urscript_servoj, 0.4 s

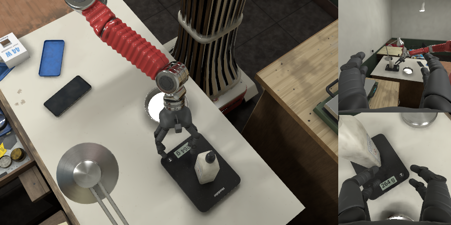R joints 2 67 -19 101 -145 56 -33, 486 -558 95, 50 -26 -83, -47 -88 0, 69, tips 18 -43 147, 18 43 147, -18 43 147, -18 -43 146. L joints 41 37 -11 118 -70 64 -118, 453 96 539, 15 -99 -7, -99 -15 0, 126, tips 18 74 147, 18 -74 147, -18 -74 147, -18 74 147. Torso joints 538. Camera 742 -791 1063, -34 26 -90, 59 81 1
servoj([0.0352, 1.1740, -0.3252, 1.7580, -2.5293, 0.9815, -0.5785]) # right
rq_move(115) # right
set_thumb([0.018, -0.043, 0.147]) # right
set_index([0.018, 0.043, 0.147]) # right
set_middle([-0.018, 0.043, 0.147]) # right
set_ring([-0.018, -0.043, 0.146]) # right
servoj([0.7142, 0.6535, -0.1949, 2.0596, -1.2135, 1.1209, -2.0589]) # left
rq_move(0) # left
set_thumb([0.018, 0.074, 0.147]) # left
set_index([0.018, -0.074, 0.147]) # left
set_middle([-0.018, -0.074, 0.147]) # left
set_ring([-0.018, 0.074, 0.147]) # left
set_torso([0.538])

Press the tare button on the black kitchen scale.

servoj([0.0182, 1.1582, -0.3247, 1.6822, -2.5466, 0.9314, -0.5703]) # right
rq_move(114) # right
set_thumb([0.018, -0.042, 0.147]) # right
set_index([0.018, 0.042, 0.147]) # right
set_ring([-0.018, -0.043, 0.147]) # right
